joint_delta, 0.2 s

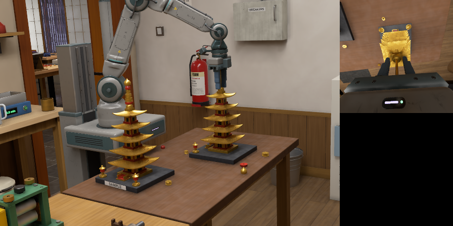R joints -29 16 3 106 -1 59 35, 451 239 302, 0 0 -100, 4 100 0, 35. Torso joints 529. Base. Camera 1372 -1443 631, -56 80 -22, 82 57 -6

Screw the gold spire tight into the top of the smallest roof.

R538502545499487501237500 B500500500
